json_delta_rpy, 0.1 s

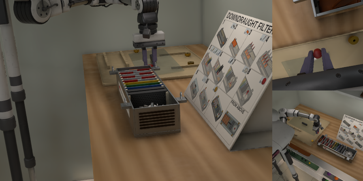R 642 -99 858, 1 0 -100, -100 0 -1, 21. Base. Camera 393 -1544 1232, 12 94 -30, 99 -15 -6

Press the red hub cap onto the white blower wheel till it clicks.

{"arm": {"position": {"x": -1.3, "y": -9.0, "z": 16.3}, "rotation": {"roll": 0.1, "pitch": 0.1, "yaw": 1.3}, "grip": 0.00}}
